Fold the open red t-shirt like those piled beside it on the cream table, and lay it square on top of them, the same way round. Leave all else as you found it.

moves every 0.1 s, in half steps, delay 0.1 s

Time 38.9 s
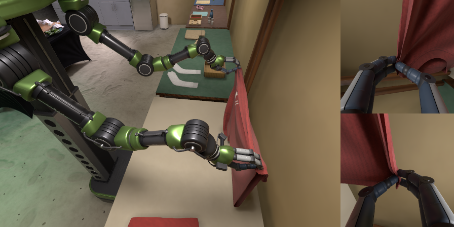C546 R560627309596522483522403496000t500493642i512508645m488509646e432625342 L586627455596522483478598504000t500505641i512491645m488491645e455624468

R438522513501500506500 L438524515501500508500
R440526513501500506500 L440528515501500508500
R442530513501500506500 L442530513501500508500
R444532513501500506500 L444532511501500506500
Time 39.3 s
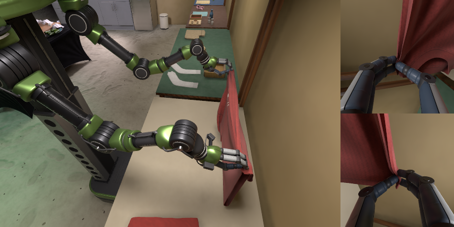C546 R551631311595526483526403495000t500493642i512508645m488509646e426631344 L577631457595526483474597504000t500505641i512491645m488491645e448631469

R448532512501500506500 L448530510501500506500
R455528509501500506500 L454528511501500506500m500515494
R463524508 L465522508
R473516505500500504500 L473516507
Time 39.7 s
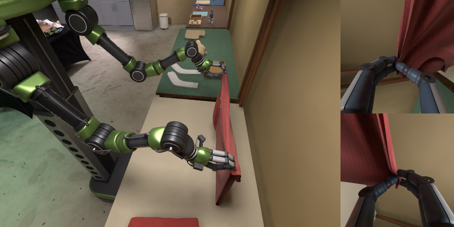C546 R543636313594529483529404495000t500493642i512508645m488509646e420636346 L569636459594530483471596505000t500505641i512491645m488491645e442636470

R483510504 L483510504t500487493
L490504503t500486493i500514493
hold
Lm500515493
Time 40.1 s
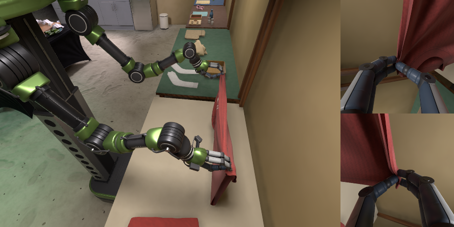C546 R541638313594531483530405495000t500493642i512508645m488509646e417638346 L567638459594530483470595505000t500505641i512491645m488491646e440637470

hold
R496498500
hold
hold
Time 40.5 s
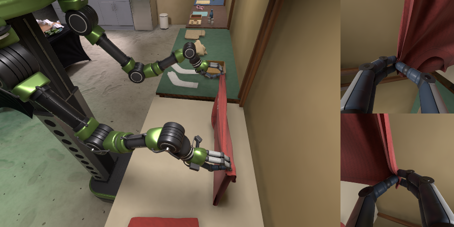C546 R541638313594531483530405495000t500493642i512508645m488509646e417638346 L567638459594530483470595505000t500505641i512491645m488491646e439638470

hold
R496498500
hold
hold
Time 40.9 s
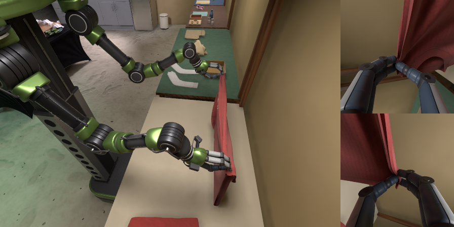C546 R541638313594531483530405495000t500493642i512508645m488509646e417638346 L567638459594530483470595505000t500505641i512491645m488491646e439638470

hold
hold
hold
hold
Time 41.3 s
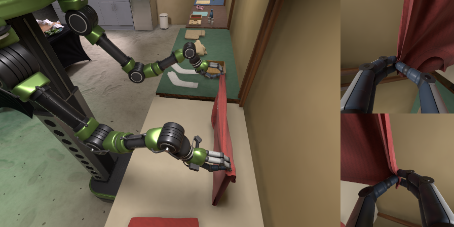C546 R540638313594531483530405495000t500493642i512508645m488509646e417638346 L567638459594530483470595505000t500505641i512491645m488491646e439638470

hold
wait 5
R492502501 L492502501502500502500
R486504502502500502500 L486504502
R477508503 L477508505
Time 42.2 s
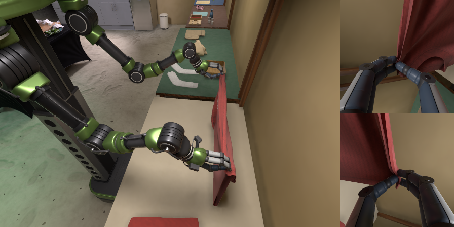C546 R540638313594531483530405495000t500493642i512508645m488509646e417638346 L567638459594531483470595505000t500505641i512491645m488491646e439638470

R471510505502500504500 L471512507500500504500
R465516506 L465516508500500504500
R459518507500500504500 L459520509501500506500
R451526508501500506500 L452524510501500506500
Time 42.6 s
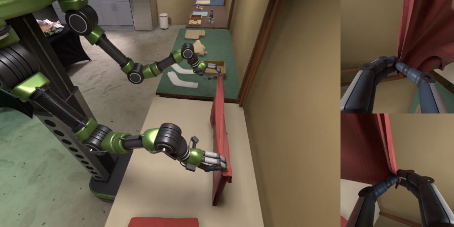C546 R537640314593532484532405494000t500493642i512508645m488509646e415640347 L563640460593532483468595506000t500505641i512491645m488491646e437639470

R446528510501500508500 L444528511501500508500
R440534511501500508500 L440532511501500508500
R436538512501500508500 L434538512503500508500
R432542512501500510500 L434542512503500508500
